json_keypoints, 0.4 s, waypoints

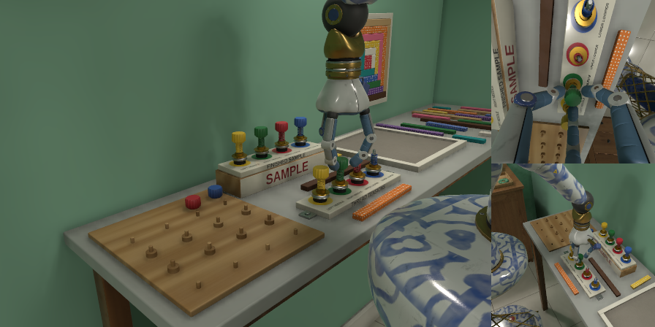R 433 -62 75, 0 -1 -100, -98 19 0, 31, tips 0 -23 147, 20 12 147, -21 12 147. Base. Camera -80 468 314, 80 -51 -32, -54 -84 -4
{"arm": {"points": [432.9, -61.8, 195.3, 457.7, -67.2, 75.2, 407.3, -57.7, 75.4], "thumb": [0.0, -23.1, 146.7], "index": [20.3, 11.9, 146.9], "middle": [-21.2, 12.2, 146.5]}, "base": [0.0, 0.0, 0.000]}

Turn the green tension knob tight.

{"arm": {"points": [432.6, -62.0, 193.9, 445.5, -62.6, 73.9, 419.2, -63.0, 73.9], "thumb": [0.0, -6.3, 139.6], "index": [0.4, -0.7, 136.5], "middle": [-1.1, 1.0, 136.3]}, "base": [0.0, -0.1, 0.000]}
